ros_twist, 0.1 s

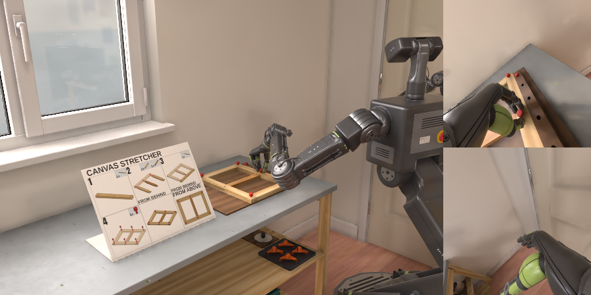R 419 -353 288, 35 71 -61, 80 -57 -21, 96, tips 15 -12 123, 21 106 124, 4 106 125, -13 107 122, -28 104 102. L 504 357 44, 0 0 -100, -95 -30 0, 13, tips 14 -31 124, 25 -60 126, 7 -59 125, -10 -42 56, -22 -41 51. Base. Camera -1043 1278 712, 86 -41 -30, -43 -90 -2

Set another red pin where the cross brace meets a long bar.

right_twist: {linear: {x: 0.000, y: 0.000, z: 0.000}, angular: {x: 0.00, y: 0.00, z: 0.00}}
right_gripper: {position: 0.096}
right_thumb: {thumb_x: 0.000, thumb_y: 0.000, thumb_z: 0.000}
right_index: {index_x: 0.000, index_y: 0.000, index_z: 0.000}
right_middle: {middle_x: 0.000, middle_y: 0.000, middle_z: 0.000}
right_ring: {ring_x: 0.000, ring_y: 0.000, ring_z: 0.000}
right_little: {little_x: 0.000, little_y: 0.000, little_z: 0.000}
left_twist: {linear: {x: 0.001, y: -0.003, z: 0.005}, angular: {x: 0.00, y: 0.00, z: 0.00}}
left_gripper: {position: 0.031}
left_thumb: {thumb_x: 0.005, thumb_y: -0.011, thumb_z: 0.000}
left_index: {index_x: -0.010, index_y: 0.006, index_z: 0.003}
left_middle: {middle_x: 0.000, middle_y: 0.000, middle_z: 0.000}
left_ring: {ring_x: 0.000, ring_y: 0.001, ring_z: 0.021}
left_little: {little_x: 0.000, little_y: 0.001, little_z: 0.016}
cmd_vel: {linear: {x: 0.000, y: 0.000}, angular: {z: 0.00}}
